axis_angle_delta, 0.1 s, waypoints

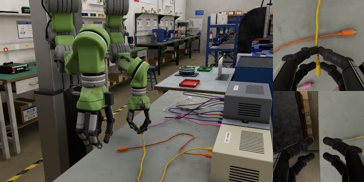R 359 -439 191, 0 0 -100, 0 100 0, 18, tips 18 -17 147, 18 17 147, -18 17 147, -18 -17 147. L 315 -65 66, 0 -1 -100, -83 -55 0, 0, tips 18 4 146, 18 -6 146, -18 -12 146, -18 11 146. Base. Camera 719 -964 487, -40 88 -25, 91 41 -2

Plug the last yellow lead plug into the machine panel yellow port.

right position: 0.1 0.0 0.0; rotation: -0.99 0.15 0.02 0.1; gripper: 1.9; thumb: 0.0 -0.1 0.0; index: 0.0 0.1 0.0; middle: 0.0 0.1 0.1; ring: 0.0 0.0 0.0
left position: 0.0 0.0 0.2; rotation: -0.01 0.44 -0.90 0.2; thumb: 0.0 -3.0 -2.2; index: 0.0 4.2 -3.2; middle: 0.0 4.2 -3.0; ring: 0.0 -4.2 -3.0
base: 0.0 0.0 0.0
